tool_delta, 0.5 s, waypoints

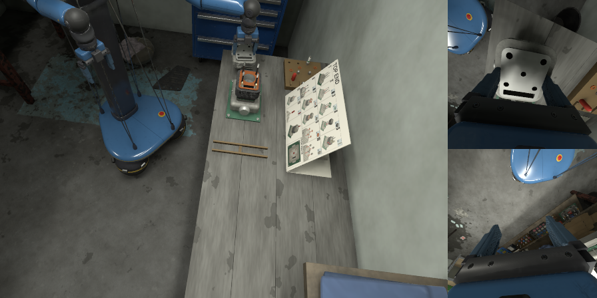R -426 853 842, 8 99 -6, 62 0 79, 94. L 175 937 1122, 0 100 0, 100 0 6, 86. Base. Camera 1046, 7 86 51, 100 -8 0

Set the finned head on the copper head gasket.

R501499500500500500500 L420528361500500504491 B500500500
